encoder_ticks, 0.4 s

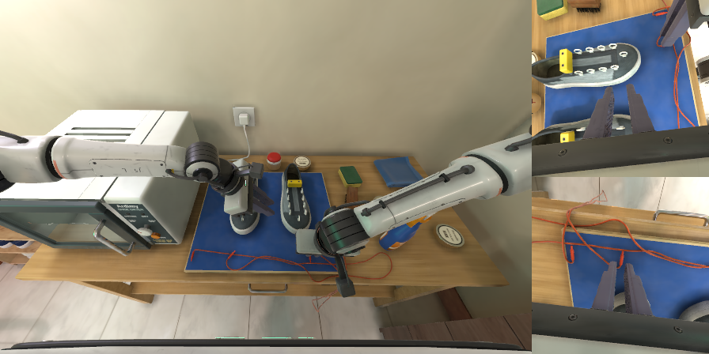R joints 93 31 -128 128 55 -65 -69, 340 -135 60, 20 -1 -98, 5 100 0, 13. L joints 86 34 -105 109 -101 43 -13, 441 -9 139, 14 -50 -85, -99 -3 -15, 22. Torso joints 361. Base. Head 0 49. Camera 149 0 608, 66 0 -75, 0 -100 0
3103,2400,597,3507,2674,1312,1264,13,3024,2433,854,3284,900,2540,1899,22,361,0,0,2048,2049,2602

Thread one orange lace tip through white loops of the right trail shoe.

3065,2389,585,3447,2645,1343,1241,13,3019,2433,855,3282,896,2539,1898,22,364,0,0,2048,2048,2601
